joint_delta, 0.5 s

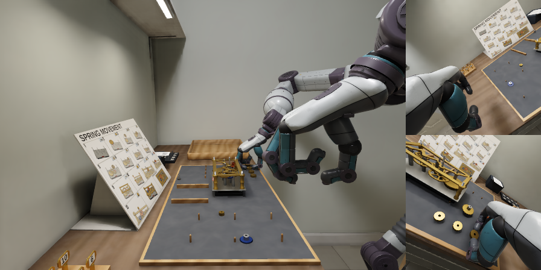R joints 123 63 -121 129 -147 62 -90, 617 -248 9, 0 0 -100, 100 -7 0, 10, tips 24 36 134, 26 78 135, 9 54 93. L joints 145 88 -114 118 75 -59 28, 637 474 210, 0 0 -100, -100 9 0, 19, tips 24 -31 133, 25 -86 135, 8 -54 93. Torso joints 427. Base. Camera 794 851 357, 3 -99 -16, -100 -2 -3

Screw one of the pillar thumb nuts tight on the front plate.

R499499500500500500500490t501506497i501492498m500500494 Lt500500500i500500500m500500500 B500500500
